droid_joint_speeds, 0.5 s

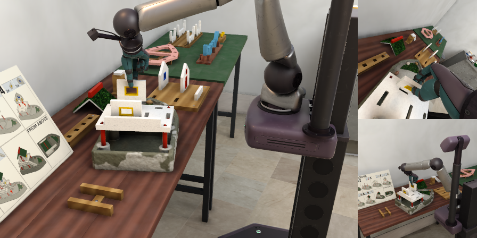R joints -58 31 -36 83 -19 79 106, 512 163 223, 0 0 -100, 25 -97 0, 7, tips 15 35 124, 24 56 126, 6 57 125, -10 43 56, -22 42 51. Torso joints 645. Camera 50 1208 635, 25 -87 -43, -96 -29 1

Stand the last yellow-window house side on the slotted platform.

[0.00, -0.01, 0.00, 0.01, 0.00, 0.00, 0.00, 1.00, 0.000, 0.000, 0.000, 0.000, 0.000, 0.000, 0.000, 0.000, 0.000, 0.000, 0.000, 0.000, 0.000, 0.000, 0.000, 0.000]
